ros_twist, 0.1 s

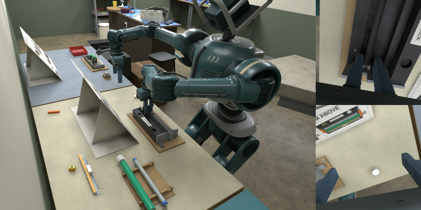R 397 -364 157, -1 -1 -100, 0 -100 1, 110. L 293 -155 53, 0 0 -100, 98 18 0, 18. Base. Camera 614 715 657, -33 -78 -53, -93 36 5

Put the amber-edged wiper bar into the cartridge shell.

right_twist: {linear: {x: 0.000, y: 0.000, z: 0.000}, angular: {x: 0.00, y: 0.00, z: 0.00}}
right_gripper: {position: 0.110}
left_twist: {linear: {x: 0.019, y: 0.073, z: 0.175}, angular: {x: -0.01, y: 0.00, z: -0.24}}
left_gripper: {position: 0.049}
cmd_vel: {linear: {x: 0.000, y: 0.000}, angular: {z: 0.00}}
